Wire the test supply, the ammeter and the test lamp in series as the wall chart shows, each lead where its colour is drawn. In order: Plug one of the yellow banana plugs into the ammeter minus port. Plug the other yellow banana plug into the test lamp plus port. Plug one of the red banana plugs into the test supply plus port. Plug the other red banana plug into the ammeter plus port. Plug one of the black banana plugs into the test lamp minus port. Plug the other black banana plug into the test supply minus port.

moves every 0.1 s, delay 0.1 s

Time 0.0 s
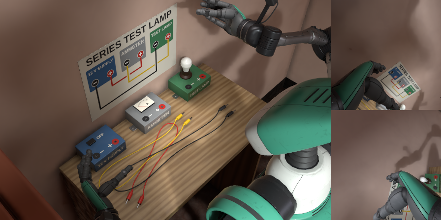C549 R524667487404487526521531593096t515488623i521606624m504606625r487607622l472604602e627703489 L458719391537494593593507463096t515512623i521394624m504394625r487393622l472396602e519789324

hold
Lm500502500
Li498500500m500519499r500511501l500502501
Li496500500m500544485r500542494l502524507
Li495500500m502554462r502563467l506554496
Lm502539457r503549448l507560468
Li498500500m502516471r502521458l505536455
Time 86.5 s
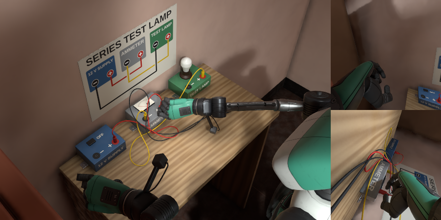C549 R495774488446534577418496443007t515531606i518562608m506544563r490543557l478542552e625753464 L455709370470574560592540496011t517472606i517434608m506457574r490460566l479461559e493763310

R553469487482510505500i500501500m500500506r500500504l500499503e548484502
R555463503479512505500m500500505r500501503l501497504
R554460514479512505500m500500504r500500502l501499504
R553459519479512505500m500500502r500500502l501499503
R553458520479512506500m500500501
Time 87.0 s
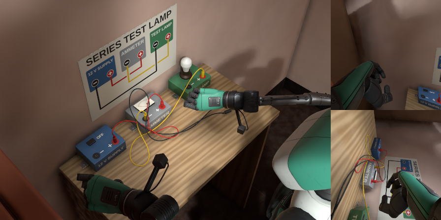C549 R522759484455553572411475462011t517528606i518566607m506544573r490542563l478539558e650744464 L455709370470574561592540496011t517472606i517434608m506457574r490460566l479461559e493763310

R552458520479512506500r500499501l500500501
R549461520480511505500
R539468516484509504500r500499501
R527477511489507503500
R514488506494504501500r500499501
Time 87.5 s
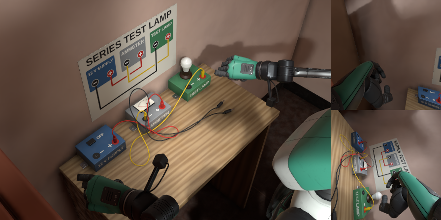C549 R548740493461572558410458492011t517528606i518566607m506544574r490541565l478539559e672717456 L455709370470574561592540496011t517472606i517434608m506457574r490460566l479461559e493763310

hold
hold
hold
hold
hold
B500500496
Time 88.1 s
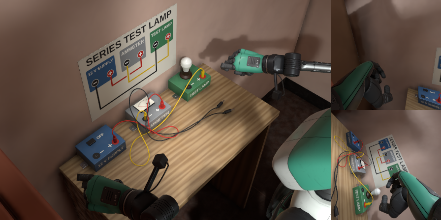C549 R552737495463575555410457497011t517528606i518566607m506544574r490540566l478539560e675714454 L455709370470574560592540496011t517472606i517434608m506457574r490460566l479461559e493763310

B500500485
B500500468
B500500452
B500500441
B500500434
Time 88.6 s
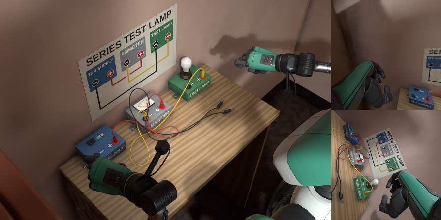C549 R567737499469575559410457507011t517528606i518566607m506544574r490540566l478539560e683714447 L458709386477574563591540486011t517472606i517434608m506457574r490460566l479461559e490763319

B500500431
B500500433
B500500440
B500500452
B500500467
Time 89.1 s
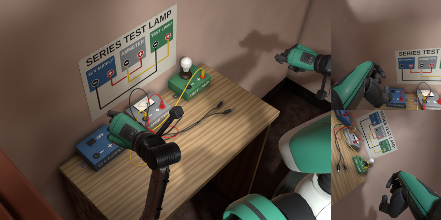C549 R603738502483575564414457528011t517528606i518566607m506544574r490540566l478539560e704713425 L471709417492574567585540466011t517472606i517434608m506457574r490460566l479461559e486763346

B500500484
hold
hold
hold
hold
L512510521497503499500t500502500i500498500
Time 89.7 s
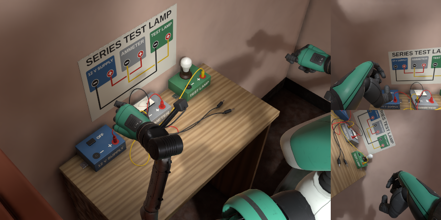C549 R610738502486575565415457531011t517528606i518566607m506544574r490540566l478539560e708714418 L473709423495574567583540462011t517472606i517434608m506457574r490460566l479461559e486763353

L523522542493506497500t500508502i499492500
L529527552491507497500t498513502i498487501
L529526552491508497500t497515508i498484509
L529526551492508497500t498513511i499490510
L529526551492508496500i500494508
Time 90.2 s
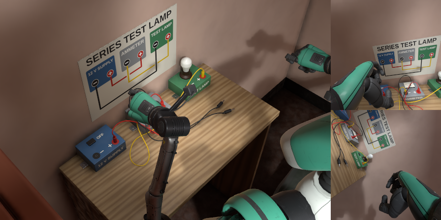C549 R609738502486575565415457531011t517528606i518566607m506544574r490540566l478539560e708714418 L484719442504581558581531450031t515485610i515421611m506457574r490460566l479461559e487762361

L530526551492507496500t499504504i500497504
L529526552492507497500
L529527552492508497500t501500500
L529527551492508497500
L529526551493507497500
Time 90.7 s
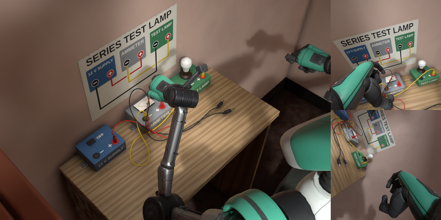C549 R609738502486575565415457531011t517528606i518566607m506544574r490540566l478539560e708714418 L500733468517589543574517435043t514493619i515413620m506457574r490460566l479461559e495760377

L529526551493507497500
L526530550492508496500
L521536548493507497500e513482522
L513544541496505498500e502484512
L504551531499502499500e501495504
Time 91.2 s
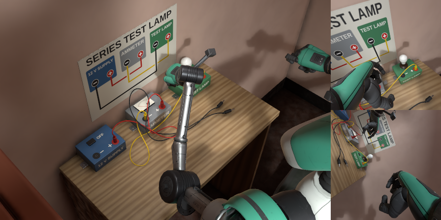C549 R610738502486575565415457531011t517528606i518566607m506544574r490540566l478539560e708714418 L514750494528593526565502424043t515493619i515413620m506457574r490460566l479461559e505753392

L499557519
L500556509
L500545503
L500531501
L500520500
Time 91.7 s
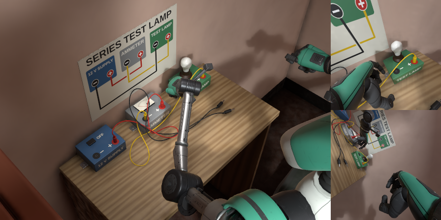C549 R609738502486575565415457531011t517528606i518566607m506544574r490540566l478539560e708714418 L515776504529593524564500423043t515493619i515413620m506457574r490460566l479461559e507756391

L500513499
L500506499500500500500
hold
hold
hold
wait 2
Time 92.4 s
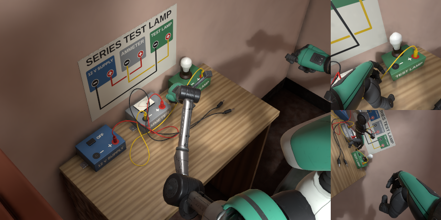C549 R609738502486575565415457531011t517528606i518566607m506544574r490540566l478539560e708713418 L515783504529593524564500423043t515493619i515413620m506457574r490460566l479461559e508759390

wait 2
L506500494
L512500488
L519501481
L523502477
L525503474e496514484
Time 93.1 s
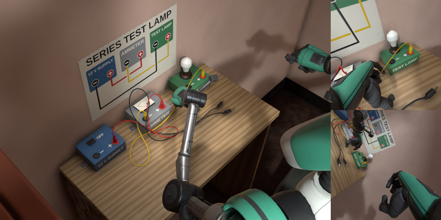C549 R609738502486575565415457531011t517528606i518566607m506544574r490540566l478539560e708713418 L521783498529593524564500423043t515493619i515413620m506457574r490460566l479461559e507762387

L524503473e495513484
L523504473e497512484
L520503475
L516502481
L510501487
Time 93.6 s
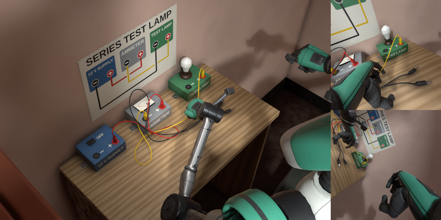C549 R609737502486575565415457531011t517528606i518566607m506544574r490540566l478539560e708713418 L532785484529593525564501423043t515493619i515413620m506457574r490460566l479461559e506769378

L505494495
L501486500
L500478503
L500473503
L500470503
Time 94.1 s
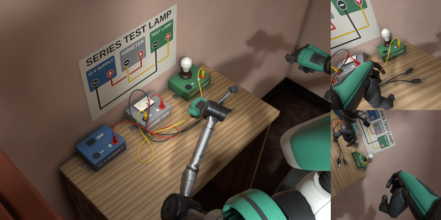C549 R609738502486575565415457531011t517528606i518566607m506544574r490540566l478539560e708714418 L534779483529593524564500423043t515493619i515413620m506457574r490460566l479461559e506769379

L499472503
L499482502
hold
hold
hold
L501506500507500507500
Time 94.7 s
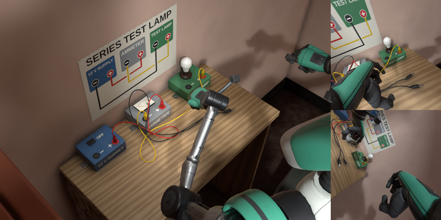C549 R609738502486575565415457531011t517528606i518566607m506544574r490540566l478539560e708714418 L534769484529593524564500423043t515493619i515413620m506457574r490460566l479461559e506765383

L501513499514500514500
L501517498517500516500e492513478
L501516499517500516500
L500516501517500517500
L498515503517501517500
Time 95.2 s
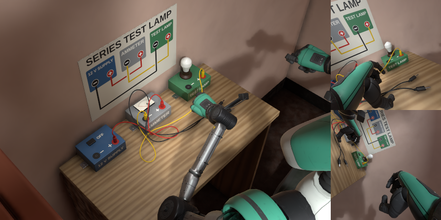C549 R609738502486575565415457531011t517528606i518566607m506544574r490540566l478539560e708714418 L533775484509589544561530427043t515493619i515413620m506457574r490460566l479461559e504770375

L496513504517501517500
L495509505516500515500
L494497506511500509500
L493485506e495494504
L493478506
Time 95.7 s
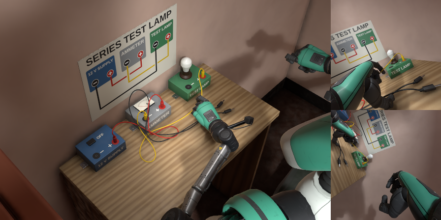C549 R609738502486575565415457531011t517528606i518566607m506544574r490540566l478539560e708714418 L530779488487574566548563439043t515493619i515413620m506457574r490460566l479461559e504774369

L495478506
L497486503
hold
hold
L500500500
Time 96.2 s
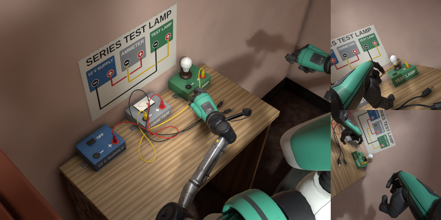C549 R609738502486575565415457531011t517528606i518566607m506544574r490540566l478539560e708714418 L528771490487573567548564440043t515493619i515413620m506457574r490460566l479461559e502771371

L500498500t500498497i500503496
L502489499t501492488i501508487
L507480497499500500500t501488489i501511489
L520478498495502496500t501490492i501511493
L532482501491504491500t501491498i501510499e511492522
L541492505485507486500t502491499i501505500
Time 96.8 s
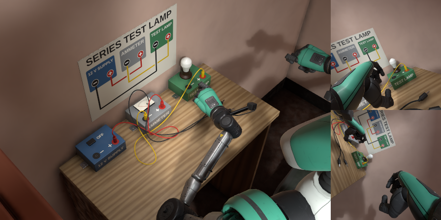C549 R609737502486575565415457531011t517528606i518566607m506544574r490540566l478539560e708714418 L534764489491577564549559436023t516480607i516427608m506457574r490460566l479461559e503770374

L545504508481510483500t501493500i501505500
L543515507479511481500t499502499i500503499
L537523506479510481500t500496497i502511495m500500497r500500498l500500498e518495518
L523531504481509482500t500501500i500501500m500499500r500500501l500501500e504492511
L508535501483508484500t501498501m500500501l500500501e496494503
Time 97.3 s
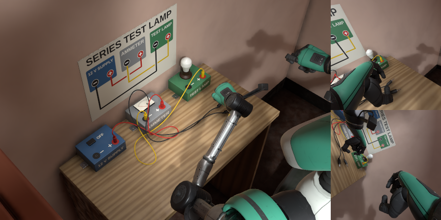C549 R610738502486575565415457531011t517528606i518566607m506544574r490540566l478539560e708714418 L557771491527591532548517414010t517472605i518438605m507457573r490460565l478461558e513767387

L500528500490505490500t500496499i500502500m500500501r499500500l501500500e496499498
L498519499496502496500t501489496i502511495m500500497r500500497l501500497
L499512499t500500501i500499501m499500500r499500500l501500500
L499507500t500504502m500500501r500500501l500500501
Lm500500502r500500502
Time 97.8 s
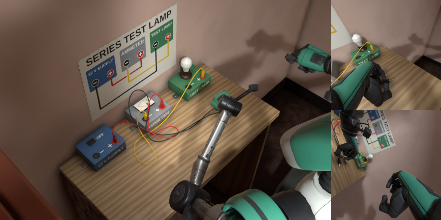C549 R609738502486575565415457531011t517528606i518566607m506544574r490540566l478539560e708714418 L558783491539590519543500410005t518468605i518439606m506457573r490460565l479461558e513766387

L499501500l500500501
hold
hold
L497509503500501500500
L494518506
L495520505500501500500
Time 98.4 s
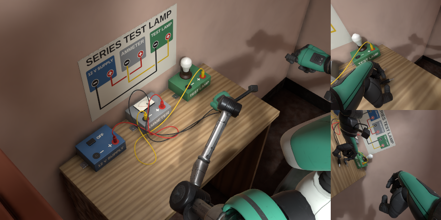C549 R610737502486575565415457531011t517528606i518566607m506544574r490540566l478539560e708714418 L557784492539590519543500410011t518471606i518435608m506457574r490460566l479461560e513766387

L497516503
L498512501
L499509501501500500500
L499506500
L500504500
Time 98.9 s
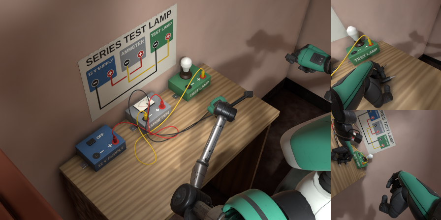C549 R609738502486575565415457531011t517528606i518566607m506544574r490540566l478539560e708714418 L556793493540590518542500409011t518471606i518435608m506457574r490460566l479461560e514768385

hold
hold
Lt499495500i500505500
hold
Lt500496500i501505500
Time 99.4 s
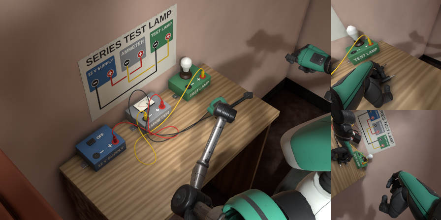C549 R609737502486575565415457531011t517528606i518566607m506544574r490540566l478539560e708714418 L556793494540590519542501409009t518471606i518436608m506457574r490460566l479461560e514769385

Li501505500
Lt500498500i501505500
Lt500499501i499500500
Lt500493497i501508496m500500499r500500499l500500499
L500502499t501484491i503516490m500500497r500500497l500500497
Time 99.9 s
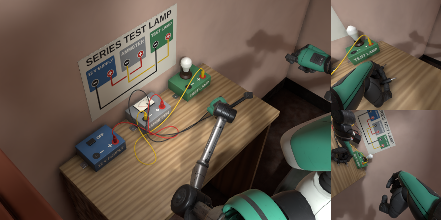C549 R609737502486575565415457531011t517528606i518566607m506544574r490540566l478539560e708714418 L556793494540590519542501409003t518467606i519442608m506457574r490460566l479461560e514769385

Lt503478486i505522485l501500497
Lm500500497r500500497
Lm500500497r500500497l501499497
Lm500500497
L500499500t503479487m500500497r500500497l500500498
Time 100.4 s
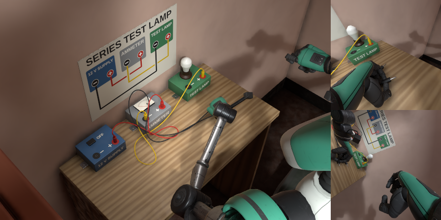C549 R609738502486575565415457531011t517528606i518566607m506544574r490540566l478539560e708714418 L556793494539590519542501409000t518464605i519444607m506456570r490460562l479461556e514769385

L500489500500501501500i505521486m500500497r500500497l500500498
L500477500500502504500t502481488i504520487m500500497l500500498
L500468500502507513500t502484492i504517490m500500497r500499497l500499498
L500466500504512521500t501489495i503513493m500500497l500499498
L499466502505515526500t501491496i503512494
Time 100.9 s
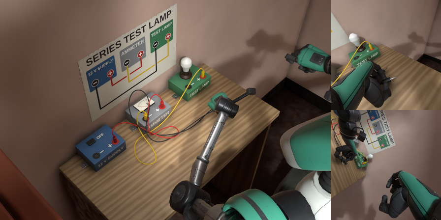C549 R609738502486575565415457531011t517528606i518566607m506544574r490540566l478539560e708714418 L555786493533593518538505407000t518464605i518443608m507456565r490460558l479460552e513765387

L498467503505515527500m500499498r499499499l500499499e491473515
L495467504505515527500
L491469505505515527500
L487472508504515527500t504490494m500499500r500498499
L483476512504515526500
